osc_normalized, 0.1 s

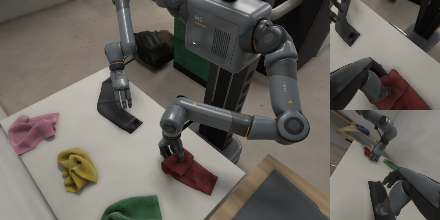R 439 -182 202, 12 21 -97, 52 82 25, 57, tips 17 10 124, 27 83 125, 6 84 125, -16 84 121. L 467 157 151, 5 55 -83, 8 83 56, 18, tips 17 -32 122, 25 -64 124, 6 -68 124, -14 -66 121. Base. Camera 840 459 953, -47 -48 -74, -71 71 0

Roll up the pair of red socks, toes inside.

[0.000, 0.000, 0.000, 0.000, 0.000, 0.000, -0.19, 0.000, 0.000, 0.000, 0.000, 0.000, 0.000, 0.000, 0.000, 0.000, 0.000, 0.000, 0.000, 0.000, 0.001, -0.002, 0.017, 0.003, 0.000, 0.76, 0.000, 0.000, 0.000, 0.000, 0.000, 0.000, 0.000, 0.000, 0.000, 0.000, 0.000, 0.000, 0.000, 0.000, 0.000]
